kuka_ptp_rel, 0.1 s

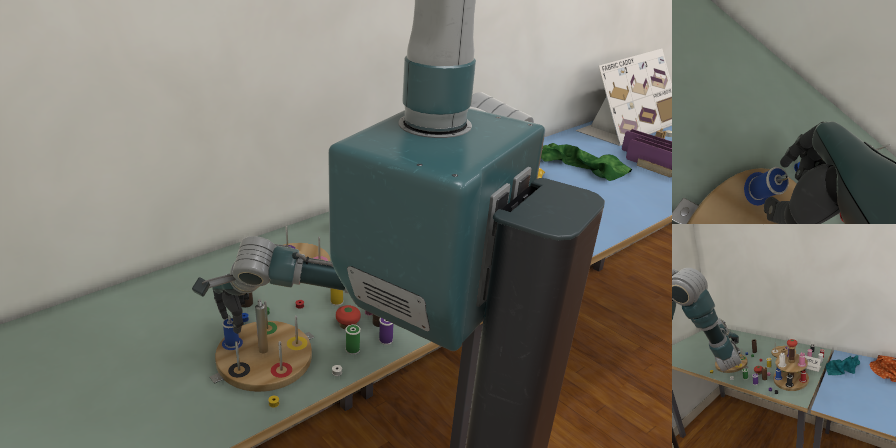R joints 14 12 -32 93 -10 -73 50, 537 -74 79, 0 0 -100, 96 -27 0, 24, tips 15 20 124, 15 74 126, 6 43 73, -10 41 64, -21 39 58. Torso joints 869. Base. Camera -274 576 885, 55 -67 -50, -78 -63 -1

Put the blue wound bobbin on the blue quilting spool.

PTP_REL {A1 1.24, A2 0.05, A3 -0.23, A4 0.56, A5 -0.33, A6 -3.11, A7 2.18}
GRIP(23.9)
SET_ring({ring_x 0.1, ring_y 0.1, ring_z 1.4})
